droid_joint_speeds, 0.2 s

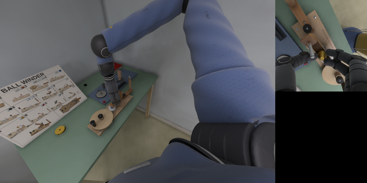R joints 120 30 -116 129 -66 14 9, 575 -88 84, -1 1 -100, -100 5 1, 20, tips 0 -22 159, 15 22 161, -15 19 159. Torso joints 588. Base. Camera 129 -41 577, 63 -32 -70, -45 -89 0

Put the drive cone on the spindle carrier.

[0.06, -0.03, -0.08, 0.00, 0.09, 0.00, -1.77, 0.86, 0.000, 0.000, 0.000, 0.000, 0.000, 0.000, 0.000, 0.006, 0.001, 0.000, 0.000, 0.000, 0.00]
